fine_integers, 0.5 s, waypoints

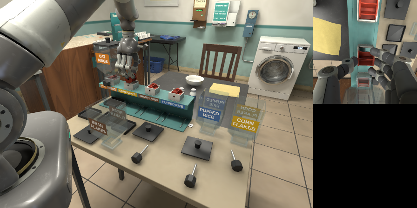R 456 553 215, -2 -2 -100, -79 -61 3, 39, tips 0 -30 176, 30 21 176, 0 33 179, -30 21 176. Base. Camera 224 -300 512, 35 80 -48, 91 -40 0
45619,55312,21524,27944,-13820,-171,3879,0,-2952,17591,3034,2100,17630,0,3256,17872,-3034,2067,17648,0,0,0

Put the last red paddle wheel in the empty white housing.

45614,55307,20305,27941,-13828,-173,2371,0,-2123,17386,3034,2083,17603,0,1820,17526,-3034,2079,17642,4,0,1
